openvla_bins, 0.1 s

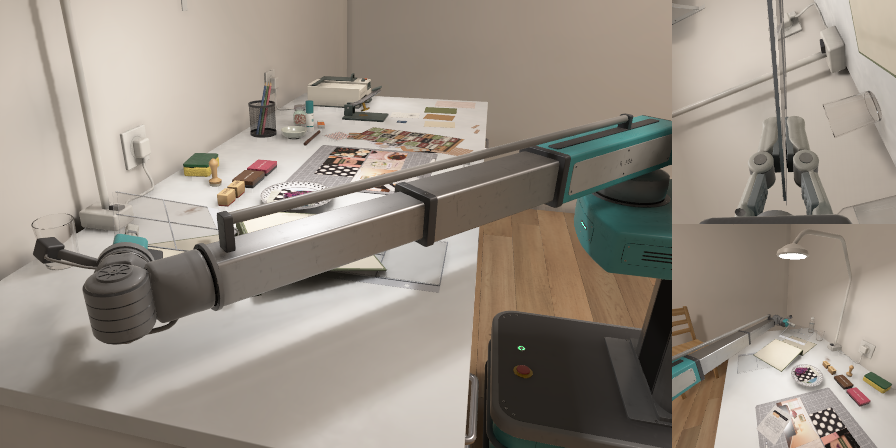R -292 16 763, -28 -37 89, -30 91 29, 1. Camera 1200, 0 -91 -42

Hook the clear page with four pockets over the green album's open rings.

126 128 129 127 131 131 0
